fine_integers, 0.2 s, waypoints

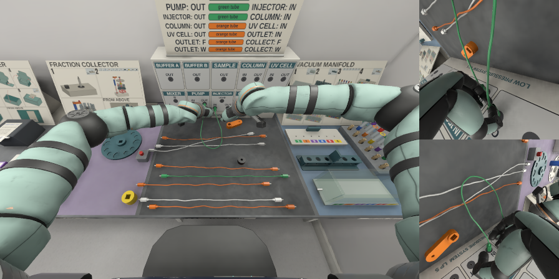R 569 -96 989, 71 -31 -64, 0 90 -44, 13, tips 14 21 90, 14 58 92, 5 37 62. L 676 26 946, 94 15 -30, 0 90 44, 1, tips 15 -29 90, 15 -48 91, 6 -36 62. Base. Head 0 46. Camera 125 0 1389, 62 0 -79, 0 -100 0
56850,-9558,98924,-2227,23061,-5278,1344,1407,2107,9027,1414,5770,9153,523,3652,6240,67630,2569,94618,3025,18762,4371,51,1539,-2923,8967,1533,-4821,9141,553,-3647,6186,0,0,0,11,8016

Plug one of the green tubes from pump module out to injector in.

56919,-9588,98867,-2227,23073,-5270,1349,1431,2073,9039,1391,5736,9168,523,3657,6256,67849,2573,94765,3037,18765,4362,19,1434,-2940,9021,1522,-4972,9171,553,-3648,6292,1,-2,0,13,8016
